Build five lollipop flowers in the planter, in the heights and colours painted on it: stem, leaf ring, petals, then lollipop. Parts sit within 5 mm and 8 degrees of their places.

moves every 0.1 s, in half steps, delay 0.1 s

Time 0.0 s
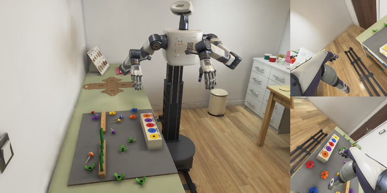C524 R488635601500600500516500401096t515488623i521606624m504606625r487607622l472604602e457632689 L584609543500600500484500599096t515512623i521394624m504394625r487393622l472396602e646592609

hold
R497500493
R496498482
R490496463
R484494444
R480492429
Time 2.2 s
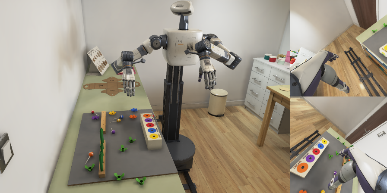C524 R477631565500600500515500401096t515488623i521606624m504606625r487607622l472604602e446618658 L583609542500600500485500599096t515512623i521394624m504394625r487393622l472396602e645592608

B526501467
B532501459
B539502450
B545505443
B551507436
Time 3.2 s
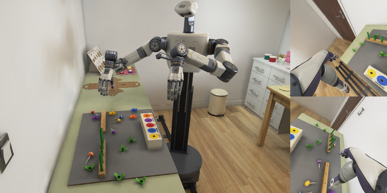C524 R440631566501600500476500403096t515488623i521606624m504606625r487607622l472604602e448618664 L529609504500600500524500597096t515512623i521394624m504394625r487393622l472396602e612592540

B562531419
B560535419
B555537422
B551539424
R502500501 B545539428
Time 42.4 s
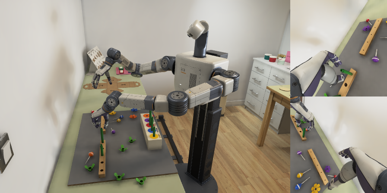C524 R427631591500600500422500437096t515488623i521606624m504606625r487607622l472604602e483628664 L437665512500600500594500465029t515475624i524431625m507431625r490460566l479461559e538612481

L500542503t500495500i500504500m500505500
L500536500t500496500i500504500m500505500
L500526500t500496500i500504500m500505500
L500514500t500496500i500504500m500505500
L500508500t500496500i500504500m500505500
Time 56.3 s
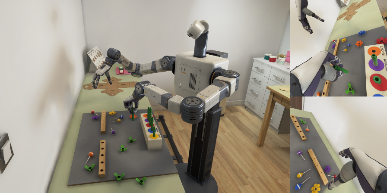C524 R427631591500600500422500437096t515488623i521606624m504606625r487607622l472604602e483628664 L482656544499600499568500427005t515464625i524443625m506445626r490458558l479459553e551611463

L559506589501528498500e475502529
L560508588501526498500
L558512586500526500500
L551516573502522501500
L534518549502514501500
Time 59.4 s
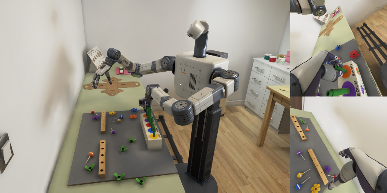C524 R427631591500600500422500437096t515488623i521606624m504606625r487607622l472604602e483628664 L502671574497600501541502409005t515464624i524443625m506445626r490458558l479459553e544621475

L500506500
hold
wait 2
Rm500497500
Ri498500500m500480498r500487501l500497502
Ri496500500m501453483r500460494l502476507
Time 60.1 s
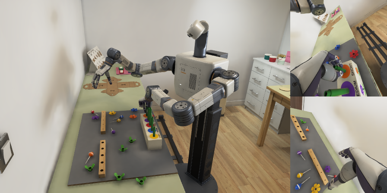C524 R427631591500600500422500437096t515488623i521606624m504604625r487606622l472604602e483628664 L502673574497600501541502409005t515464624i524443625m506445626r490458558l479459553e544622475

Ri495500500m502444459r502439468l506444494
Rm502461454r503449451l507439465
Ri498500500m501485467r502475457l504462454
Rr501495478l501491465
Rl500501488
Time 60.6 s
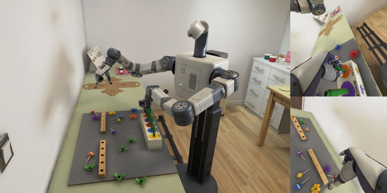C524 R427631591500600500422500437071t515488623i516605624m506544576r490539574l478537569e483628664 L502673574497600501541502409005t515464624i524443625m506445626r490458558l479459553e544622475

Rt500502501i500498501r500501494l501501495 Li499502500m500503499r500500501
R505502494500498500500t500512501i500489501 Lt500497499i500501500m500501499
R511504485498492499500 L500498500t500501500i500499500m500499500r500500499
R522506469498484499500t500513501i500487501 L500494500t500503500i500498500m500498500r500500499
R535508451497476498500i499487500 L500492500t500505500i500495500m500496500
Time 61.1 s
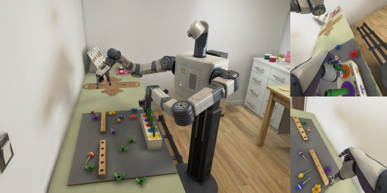C524 R429632588501600499425500434055t515499626i516594625m506544574r490540566l479539560e482629664 L502672574497600501541502409007t515465625i524442625m506444626r490458559l479460553e544622475

R545508434495468496500t500506499i500487500 L500484500t500508500i500491500m500489500r500500502l500500502
R553508423494462495500t500509500i500489500 L501472498t500505500i500494500m500491500l500502503
R557508418494458495500t500510500i500495500 L501454498
R560508417495454494500t500509500i500495500e471524447 L500438497r500500502l501501503e494458495
R559510414495452494500t500508500i500496500e471532435 L502422487m500500499
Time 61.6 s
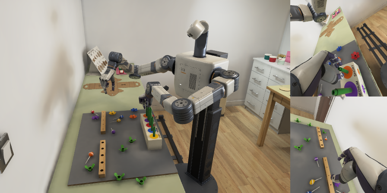C524 R442634570505600496449499414034t515512625i515579626m506544574r490540566l479539560e478630658 L502665574497600501541502409023t515472624i524434625m506434626r490458560l478461556e543619475

R558512416495452494500t500502499i500494499l500500499 L505412472r500500502
R558516416496450492500t500499500i500499500 L511416451r500500502l500500502
R557520418497450490500t500504499i500495499 L516428433
R557528418497450490500t501517497i501485497m501500497r500500498l500501498 L520442418r499500502
R554534418497450490500t500501500i499500500m501500500r500500501l500500501 L520456411
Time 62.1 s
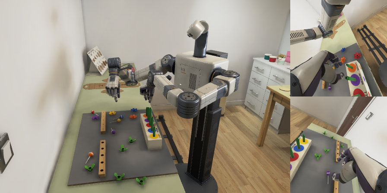C524 R457638549513599497491498400025t515518624i516572625m506544574r490540566l479539559e471638640 L505644563496600501541503409023t515472625i524434625m506434625r490458564l479461559e547607467

R551544423499450492500t499498501i499505501m500500501r500500501l500500501 L521468406r500501501
R549554429499450492500t499494501r500500501 L523476403r500501501
R545564434500450493500 L522480400
R542574439500452493500 L522484400r500501501e578496450
R535582449501452491500 L521486402e579494456
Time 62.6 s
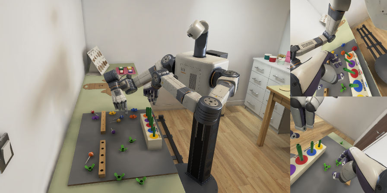C524 R471652530520598505536497407024t515520624i515574625m506543574r490540566l478539560e470645619 L511637538497600501541503409023t515472625i524434625m506434625r490459565l479461559e565605451

R526590460503454492500 L521486402
R519596470502456494500 L521484412
R516600477502458494500 L519486425
R511592485504462495500 L511484447
R504578491502468497500 L506488467
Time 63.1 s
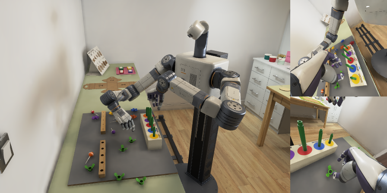C524 R477676522523596516569495428024t515520624i515574625m506543574r490540566l478539560e474651603 L516633515497600501541503409023t515472625i524434625m506434625r490460566l479461559e585605441

R501560496501478498500 L502494484
R501542498501488498500
R500524500
R500512500500498500500
R498504499 L500500500
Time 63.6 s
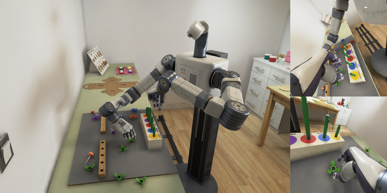C524 R477688521522595520579495438024t515520624i515574625m506543574r490540566l478539560e476653597 L517632512497600501541502409023t515472625i524434625m506434625r490460566l479461559e588605440

hold
R500500500
hold
hold
R500514500499500502500t500505500i500495500
R500528500
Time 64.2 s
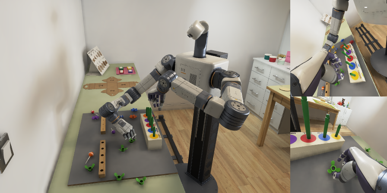C524 R477689521522595520579495439024t515520624i515574625m506543574r490540566l478539560e476653597 L517632512497600501541502409023t515472625i524434625m506434625r490460566l479461559e588605440

R500532500i500495500
R499526502t500504500i500495500
R500518500i500495500
R500510500t500503500i500495500
Rt500504500i500495500
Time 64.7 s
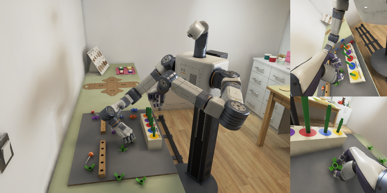C524 R477695521522596520579495439013t515526624i515566625m506543574r490540566l478539560e478655597 L517632512497600501541502409023t515472625i524434625m506434625r490460566l479461559e588605440

Ri500495500
Rt500504500i500495500
Rt500504500i501494500
Rt500504500i501494500
Rt500501500i500498500
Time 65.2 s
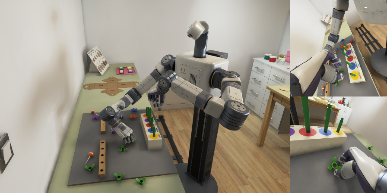C524 R477695521521596520579495439007t515530625i516560626m506543574r490540566l478539560e478655597 L517632512497600501541502409023t515472625i524434625m506434625r490460566l479461559e588605440

Rt500505498i500495498m500500499r500500499l501500499
R500498500t500506498m500500497r500500497l501500497
R500492500i501495498
R500478500500502500500m500500497r500500497l500500497
R502464501i501495499m500500497r500501498l500501498
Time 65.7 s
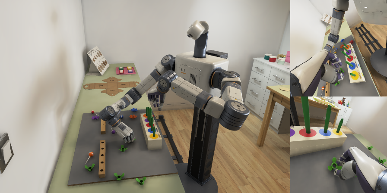C524 R477694521521596520579495439005t515531624i516558625m506544572r490540564l479539557e478655597 L517632512497600501541502409023t515472625i524434625m506434625r490460566l479461559e588605440

R504444505500504500500t501506499m500500497r500501498
R506424509500506500500
R510410517500508500500
R517404524500510500500
R526402536500512500500r500501499e474470546
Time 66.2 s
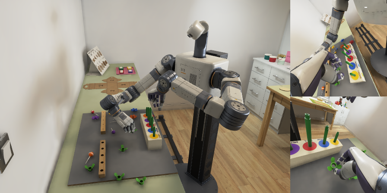C524 R478679523522596519576495435003t515532624i516557626m506544569r490541561l479540555e475652600 L517632512497600501541502409023t515472625i524434625m506434625r490460566l479461559e588605440

R533408546501512498500e475466556
R540414558501510498500i500495498m500500499
R545426564501510498500t501505499r500500499l500500499
R550438571501510498500t501506499i501494498m500500498
R556448577501512498500t501507498i501494498m500500498r500501498l500501498
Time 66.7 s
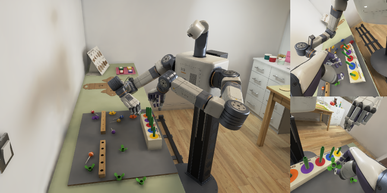C524 R487656535523596517569496428003t515532624i516556625m506544568r490541561l479540555e470646614 L517632512497600501541502409023t515472625i524434625m506434625r490460566l479461559e588605440

R557464578501510498500t501508498i501493498m500500497r500501498
R556482577501508498500r500501498l500501498
R544498562501506498500m500501498r500501498
R528508537500504500500
R513512517
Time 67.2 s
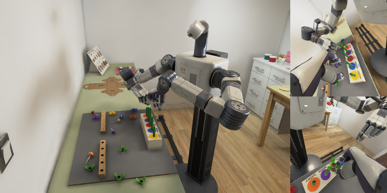C524 R502648555525596515563496422002t516533624i516556625m506545565r490543557l478541552e473644634 L517632512497600501541502409023t515472625i524434625m506434625r490460566l479461559e588605440

R505512506t501505499i501495499
R500512503501502498500t500503499i500497499m500499501r500499501l501499501
R499512502m500499502r500499502l501499502
R500512500m500499503
R500510500r500499502
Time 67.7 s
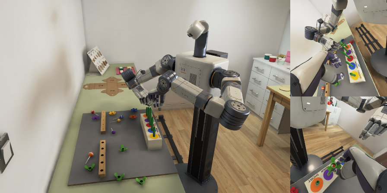C524 R503651557525596515562496421003t516533624i516557625m506544566r490542559l479540553e475644639 L517632512497600501541502409023t515472625i524434625m506434625r490460566l479461559e588604440

R500506500
hold
hold
hold
R498502496501500496500
R495506494505500486500
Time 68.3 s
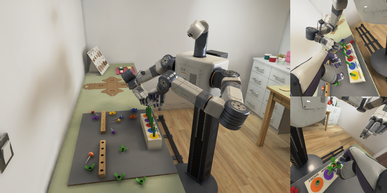C524 R503652557525596515562496421003t516533624i516557625m506544567r491541560l479540554e476645639 L517632512497600501541502409023t515472625i524434625m506434625r490460566l479461559e588604440

R494510495506500485500
R497512498
R500514500
R502512501
R500512500
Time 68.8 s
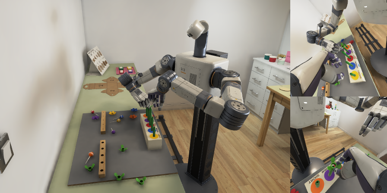C524 R502655556533593517561493421003t516533624i516557625m506544567r491541560l479540554e476646638 L517632512497600501541502409023t515472625i524434625m506434625r490460566l479461559e588604440

R500512500
R498512499
R500510500
hold
hold
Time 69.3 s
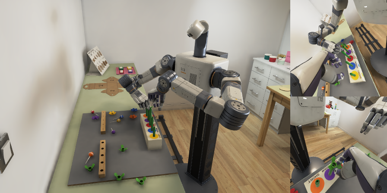C524 R502657556533593517561493421002t516533624i516557625m506544567r491541560l479540554e477647639 L517632512497600501541502409023t515472625i524434625m506434625r490460566l479461559e588604440

hold
R500490500
R500478500
R498478499
R500484500
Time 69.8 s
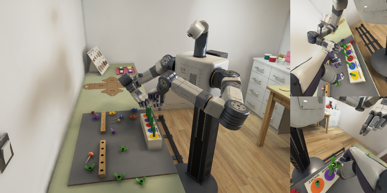C524 R502655556532593517561493421002t516533624i516557625m506544567r491541560l479540554e477646639 L517632512497600501541502409023t515472625i524434625m506434625r490460566l479461559e588604440

R500492500
hold
hold
hold
R500498503495500506500
R502494504489500515500
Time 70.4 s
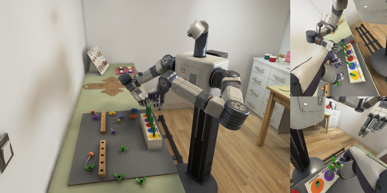C524 R502653556532593517561493421002t516533624i516557625m506544567r491541560l479540554e476646638 L517632512497600501541502409023t515472625i524434625m506434625r490460566l479461559e588604440

R502492504487500518500
R502494504487500518500
R500496503490500510500
hold
R500500500500500500500
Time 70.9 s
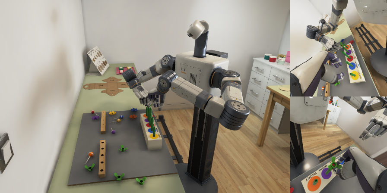C524 R502652557520598508562493422002t516533624i516557625m506544567r491541560l479540554e477644642 L517632512497600501541502409023t515472625i524434625m506434625r490460566l479461559e588604440

hold
hold
R500502500
R500506500
R500510500
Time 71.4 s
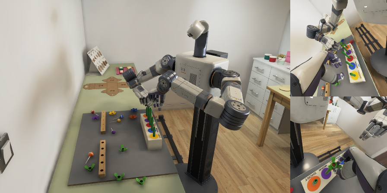C524 R502652557520598508562493422002t516533624i516557625m506544567r491541560l479540554e477644642 L517632512497600501541502409023t515472625i524434625m506434625r490460566l479461559e588604440

R500512500
R500512500
R498512499
R498512499
R500512500
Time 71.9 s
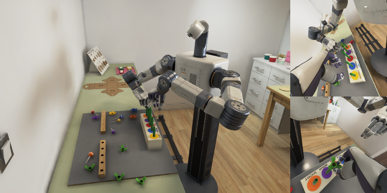C524 R502655556520598508562494422002t516533624i516557625m506544567r491541560l479540554e478645643 L517632512497600501541502409023t515472625i524434625m506434625r490460566l479461559e588604440

R502512501
hold
hold
hold
R500516500
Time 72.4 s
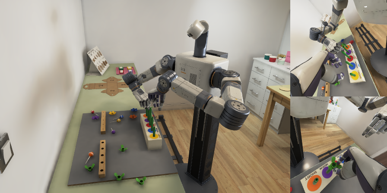C524 R502657557520598508562493422002t516533624i516557625m506544567r491541560l479540554e479645644 L517632512497600501541502409023t515472625i524434625m506434625r490460566l479461559e588604440

R500534500
R500552500498500499500
R500560500
R499564502
R500558500
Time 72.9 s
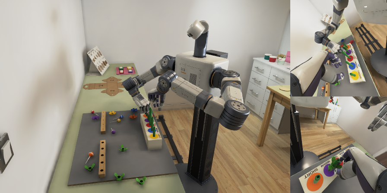C524 R502668557521598507562493422002t516533624i516557625m506544567r491541560l479540554e482648646 L517632512497600501541502409023t515472625i524434625m506434625r490460566l479461559e588604440

R502544501
R500530500
R500518500
R500510500
hold
